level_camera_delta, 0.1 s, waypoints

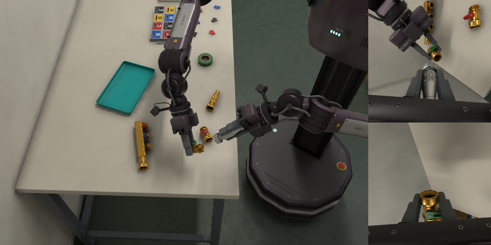R -17 996 584, 21 72 -66, 23 62 75, 31. L 92 904 582, -80 59 -9, 59 81 3, 24. Camera 1902, -3 82 57, 100 4 0

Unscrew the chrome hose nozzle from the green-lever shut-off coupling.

R487512507537488519469 L500500500500500500476
